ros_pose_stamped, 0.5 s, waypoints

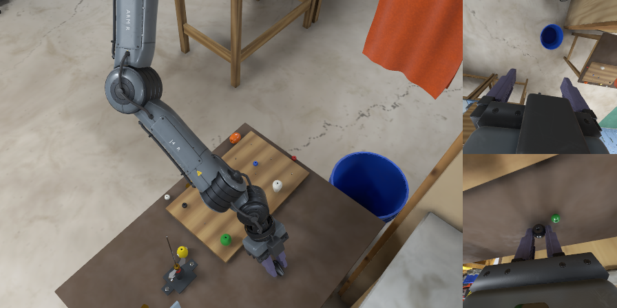R 562 -416 21, 47 -5 -88, 10 100 0, 25. L 541 374 592, 0 0 -100, 0 -100 0, 94. Base. Camera 710 -742 1040, -37 40 -84, 74 68 0
right_pose: {position: {x: 0.5623, y: -0.4160, z: 0.0210}, orientation: {x: 0.048, y: 0.968, z: -0.012, w: 0.245}}
right_gripper: {position: 0.0248}
left_pose: {position: {x: 0.5408, y: 0.3739, z: 0.5916}, orientation: {x: 1.000, y: 0.000, z: 0.000, w: 0.000}}
left_gripper: {position: 0.0940}
base: {forward: 0.0000, left: 0.0000, turn_left: 0.000}

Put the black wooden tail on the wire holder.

right_pose: {position: {x: 0.5303, y: -0.4365, z: 0.0818}, orientation: {x: -0.207, y: 0.968, z: -0.002, w: 0.145}}
right_gripper: {position: 0.0189}
base: {forward: 0.0000, left: 0.0002, turn_left: 0.000}
